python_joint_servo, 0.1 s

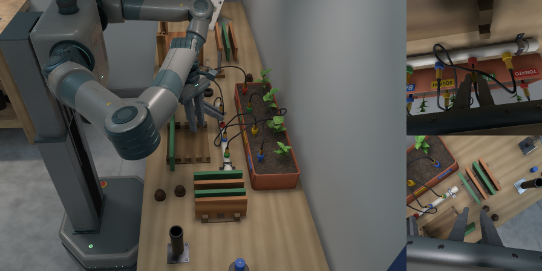R joints 107 58 -94 134 -85 96 117, 467 -303 296, 13 -12 -98, -68 -73 0, 28. L joints 90 2 -128 120 -153 93 136, 575 -21 93, 79 0 -61, 0 100 -1, 15. Torso joints 797. Base. Camera 438 -1171 1055, 4 73 -68, 100 -6 0
right.servo_j([1.872, 1.019, -1.637, 2.331, -1.484, 1.681, 2.046])
right.gripper.move(0.028)
left.servo_j([1.573, 0.034, -2.236, 2.098, -2.662, 1.624, 2.378])
left.gripper.move(0.015)
torso.move(0.797)
base.move(0.000, 0.000, 0.000)

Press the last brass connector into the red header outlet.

left.servo_j([1.557, 0.031, -2.253, 2.088, -2.690, 1.622, 2.381])
left.gripper.move(0.000)
